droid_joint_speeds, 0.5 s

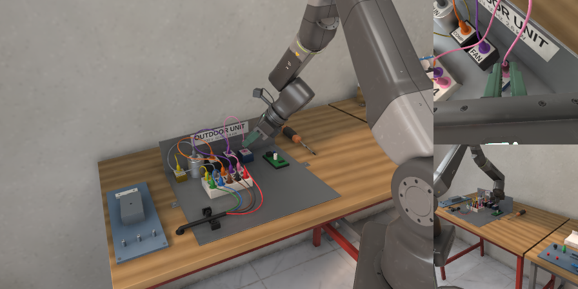R joints 47 51 79 64 40 -104, 540 -371 849, 70 9 -71, 14 -99 0, 11. Torso joints 438. Base. Camera 168 496 1333, 43 -78 -46, -89 -44 -10

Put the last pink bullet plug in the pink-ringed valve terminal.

[0.00, 0.02, 0.00, 0.02, -0.01, -0.02, 1.00, 0.000, 0.000, 0.000, 0.000]
